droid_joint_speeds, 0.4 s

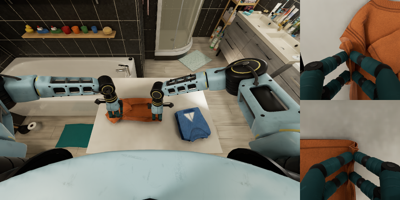R joints 83 18 -119 96 96 -63 -106, 343 -40 49, -26 -1 -97, -97 -2 26, 0, tips 18 -3 130, 19 12 130, -19 5 129, -19 -11 129. L joints 87 52 -115 116 -92 72 62, 342 192 95, -23 0 -97, 97 -2 -23, 0, tips 19 6 131, 19 -9 132, -19 -5 132, -19 10 131. Torso joints 814. Base. Head 0 60. Camera 121 1 657, 50 0 -87, 0 -100 0

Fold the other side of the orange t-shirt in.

[-0.08, -0.03, 0.07, -0.25, 0.17, -0.11, -0.24, 1.00, 0.000, 0.000, 0.000, 0.000, 0.000, 0.000, 0.000, 0.000, 0.000, 0.000, 0.000, 0.000, -0.04, -0.29, 0.06, -0.47, 0.18, 0.18, -0.62, 1.00, 0.000, 0.000, 0.000, 0.000, 0.000, 0.000, 0.000, 0.000, 0.000, 0.000, 0.000, 0.000, 0.000, 0.000, 0.000, 0.000, 0.00, 0.00]
